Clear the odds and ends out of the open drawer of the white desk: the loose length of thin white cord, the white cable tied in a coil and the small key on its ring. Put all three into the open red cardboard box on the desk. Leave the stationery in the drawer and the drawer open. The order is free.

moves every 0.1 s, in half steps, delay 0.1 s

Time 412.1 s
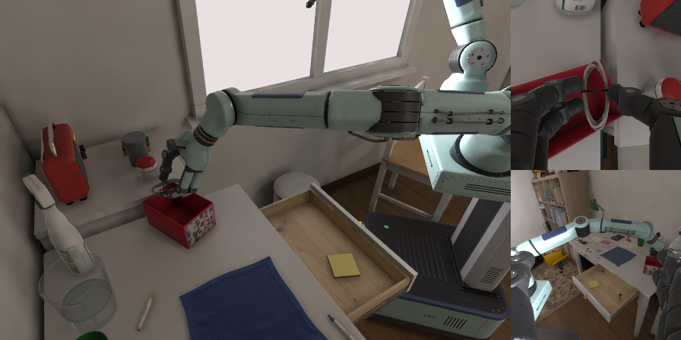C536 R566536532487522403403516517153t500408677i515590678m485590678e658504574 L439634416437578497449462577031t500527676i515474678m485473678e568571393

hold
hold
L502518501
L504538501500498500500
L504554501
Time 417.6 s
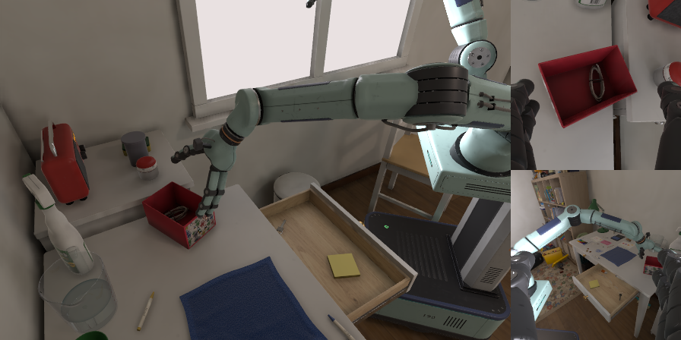C536 R566536532487521403403516517153t500408677i515590678m485590678e658504574 L459632413437577497448461576152t500590677i515412678m485412678e580554378

L551504512505494498500t500490500i500509500m500509500
L557510514507492499500t500490500i500510500m500510500
L564514517508490497500t500491500i500510500m500510500e526470484
L568516519509490495500t500493500i500510500m500510500
L567520520511488494500t500494500i500510500m500510500
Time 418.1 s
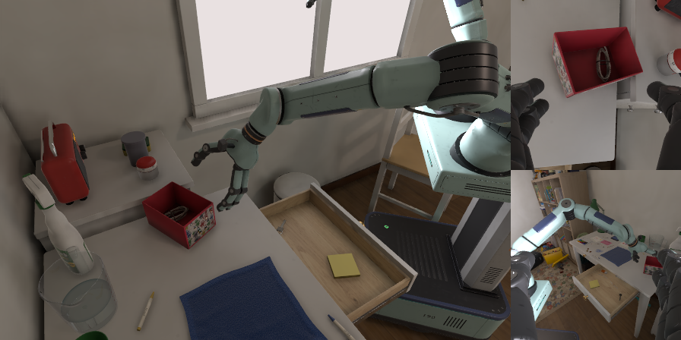C536 R566536532487521403403516517153t500408677i515590678m485590678e658504574 L473634417438579497443458571127t500576677i515426679m485426679e586546375

L565524520512488492500t500494500i500510500m500510500
L565526520510488491500t500493500i500510500m500510500
L564528519508488490500t500493500i500510500m500511500e512488496
L563528521509488488500t500492500i500511500m500511500
L563532521510488487500t500492500i500511500m500511500
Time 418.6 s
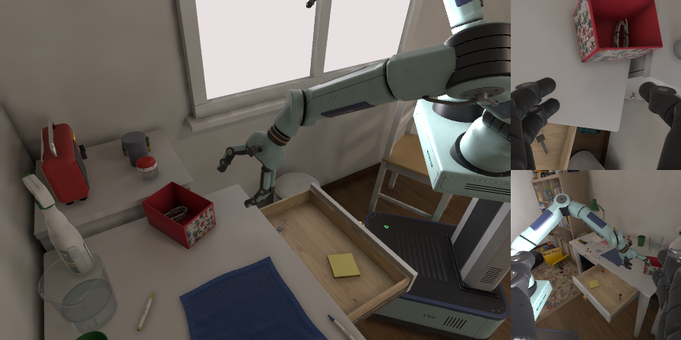C536 R566536532487521403403516517153t500408677i515590678m485590678e658504574 L492642423445583498431456558099t500565677i515443679m485444679e590541374

L561534520509488484500t500492499i500511498m500511498
L559538519509488482500t500491500i500511493m500511493
L557538519509486482500t500491500i500511488m500511488e493506501
L553542517508486480500t500491500i500510485m500510485
L552544516506486479500t500491495i500509488m500509488
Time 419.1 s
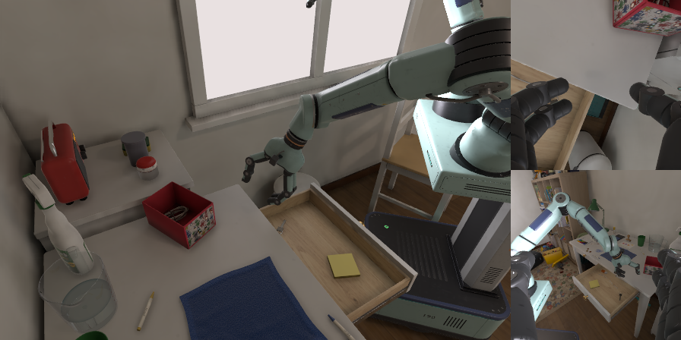C536 R566536532487521403403516517153t500408677i515590678m485590678e658504574 L508652428458591499419463546067t500551677i515462666m485462666e589541375

L546546514506488479500t500490490i500509494m500509494
L542546514506488479500t500489486i500504498m500504498
L536550512505488476500t500490487i500504500m500504500
L530552510503488475500t500490492i500504500m500504500e474542505
L525552508503488477500t500492496
